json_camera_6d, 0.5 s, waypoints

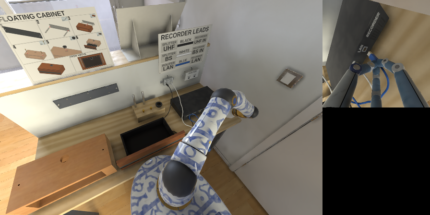R 434 31 953, -28 2 96, 34 94 8, 0, tips 0 -3 145, 7 4 146, -7 4 146. Base. Camera 1567, 0 -66 -75
{"arm": {"position": [0.434, 0.031, 0.953], "rotation": [0.897, -0.346, 0.275, 0.338, 0.938, 0.077], "gripper": 0.000, "thumb": [0.000, -0.003, 0.145], "index": [0.007, 0.004, 0.146], "middle": [-0.007, 0.004, 0.146]}, "base": [0.000, 0.000, 0.000]}

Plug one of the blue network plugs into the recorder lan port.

{"arm": {"position": [0.434, 0.031, 0.953], "rotation": [0.897, -0.346, 0.276, 0.338, 0.938, 0.077], "gripper": 0.042, "thumb": [0.000, 0.023, 0.125], "index": [-0.027, -0.016, 0.113], "middle": [0.027, -0.016, 0.113]}, "base": [0.000, 0.000, 0.000]}
